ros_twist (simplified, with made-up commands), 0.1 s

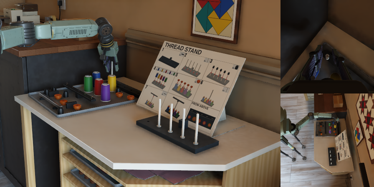R 959 233 93, 44 25 -86, 49 -87 0, 30. Base. Camera -231 -1182 538, 67 68 -30, 72 -69 2

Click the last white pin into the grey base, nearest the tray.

twist: {linear: {x: 0.000, y: 0.000, z: 0.000}, angular: {x: 0.00, y: 0.00, z: 0.00}}
gripper: {position: 0.000}
cmd_vel: {linear: {x: 0.000, y: 0.000}, angular: {z: 0.00}}
